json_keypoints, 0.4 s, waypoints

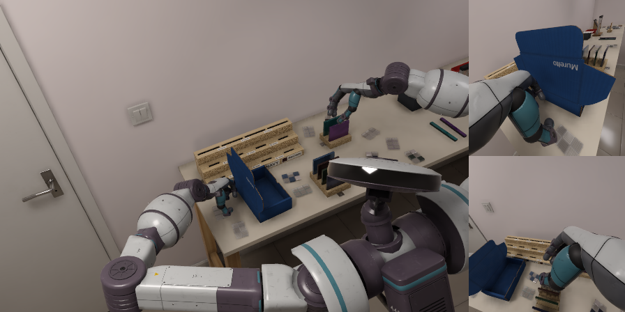R 657 -236 345, 0 57 -82, 100 -1 0, 32, tips 21 32 153, 30 84 154, 6 84 154. L 668 208 94, -19 -33 -93, -80 60 -5, 32, tips 24 -22 137, 24 -94 139, 8 -55 93. Base. Camera -408 534 1361, 70 -23 -67, -41 -91 -11
{"right": {"points": [656.9, -304.2, 444.0, 631.1, -235.8, 345.3, 683.3, -236.3, 345.1], "thumb": [21.4, 31.6, 153.0], "index": [29.7, 84.1, 154.5], "middle": [5.8, 84.4, 154.3]}, "left": {"points": [689.9, 248.0, 204.6, 646.8, 223.9, 92.2, 688.3, 192.6, 95.0], "thumb": [23.7, -22.0, 136.5], "index": [23.7, -94.3, 138.5], "middle": [8.5, -54.5, 93.3]}, "base": [0.0, 0.0, 0.000]}

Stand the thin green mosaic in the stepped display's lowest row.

{"right": {"points": [657.6, -304.2, 442.9, 631.8, -235.8, 344.2, 683.8, -236.2, 344.0], "thumb": [21.6, 31.3, 153.5], "index": [29.6, 84.5, 154.7], "middle": [5.0, 84.3, 154.4]}, "left": {"points": [692.0, 254.2, 206.5, 649.1, 255.3, 91.5, 672.2, 209.2, 94.0], "thumb": [23.3, -22.1, 137.2], "index": [23.3, -94.2, 138.5], "middle": [8.5, -54.5, 93.4]}, "base": [-0.1, 0.0, 0.000]}
